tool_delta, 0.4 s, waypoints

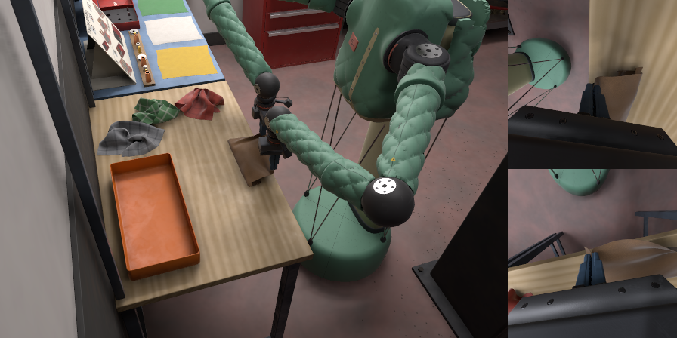R 91 1099 1264, 0 100 0, 31 0 -95, 2. L 126 1104 1089, 0 100 0, -99 0 -13, 2. Base. Camera 2011, 4 72 70, 100 -5 0

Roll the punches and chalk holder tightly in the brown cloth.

R502499521500500500499 L499499517500500504498 B500500500
